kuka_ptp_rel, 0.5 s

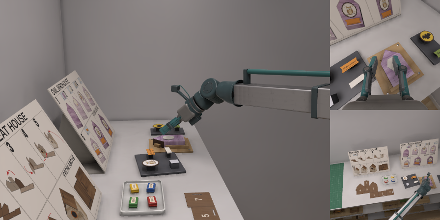R joints -38 86 248 229 27 -43 142, 869 723 78, 35 67 -66, 89 -46 0, 40. Torso joints 623. Camera -326 796 442, 97 -5 -24, -6 -100 0

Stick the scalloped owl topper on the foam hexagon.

PTP_REL {A1 -4.82, A2 0.33, A3 -24.2, A4 -23.6, A5 2.06, A6 -1.62, A7 -3.29}
GRIP(66.8)
